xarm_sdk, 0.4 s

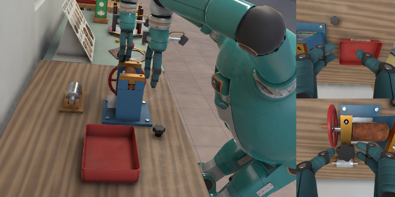R 502 -61 205, 1 0 -100, -7 100 0, 43, tips 0 -31 145, 12 29 146, -12 30 147. L 430 184 225, 0 0 -100, 0 100 0, 42, tips 0 30 146, 12 -29 146, -12 -29 146. Base. Camera 580 1059 590, -15 -89 -44, -99 10 12
right.set_servo_cartesian([502.1, -61.2, 205.2, 179.8, 0.3, -176.1])
right.set_gripper_position(290)
right.move_thumb(0.0, -30.6, 145.3)
right.move_index(11.5, 29.2, 146.1)
right.move_middle(-11.5, 29.7, 146.5)
left.set_servo_cartesian([430.5, 184.3, 225.2, 179.9, 0.0, -179.9])
left.set_gripper_position(281)
left.move_thumb(0.0, 30.0, 145.6)
left.move_index(11.5, -28.9, 146.1)
left.move_middle(-11.5, -28.7, 146.4)
base.move(0.0, 0.0, 0.0)

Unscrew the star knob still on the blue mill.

right.set_servo_cartesian([502.2, -61.3, 205.6, 179.6, -0.2, -231.0])
right.set_gripper_position(289)
right.move_middle(-11.5, 29.4, 146.5)
left.set_servo_cartesian([430.6, 184.6, 225.0, 179.9, 0.0, -179.9])
left.set_gripper_position(282)
left.move_thumb(0.0, 30.3, 145.7)
left.move_index(11.5, -29.3, 146.2)
left.move_middle(-11.5, -29.4, 146.5)
base.move(0.2, -0.1, 0.0)
